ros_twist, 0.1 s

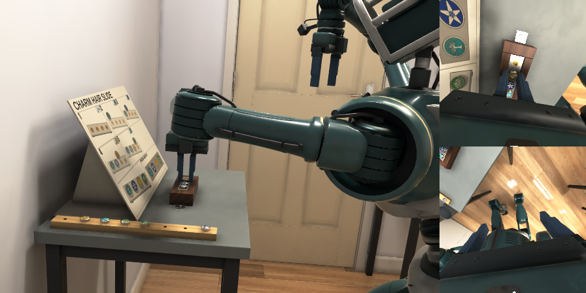R 270 -101 1127, 0 0 -100, 0 -100 0, 110. L 541 121 849, 1 0 -100, -83 -55 -1, 18. Base. Camera -107 899 1178, 56 -80 -23, -81 -58 7

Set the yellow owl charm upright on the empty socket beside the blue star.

right_twist: {linear: {x: 0.000, y: 0.000, z: 0.000}, angular: {x: 0.00, y: 0.00, z: 0.00}}
right_gripper: {position: 0.110}
left_twist: {linear: {x: 0.000, y: 0.000, z: 0.000}, angular: {x: 0.00, y: 0.00, z: 0.00}}
left_gripper: {position: 0.028}
cmd_vel: {linear: {x: 0.000, y: 0.000}, angular: {z: 0.00}}
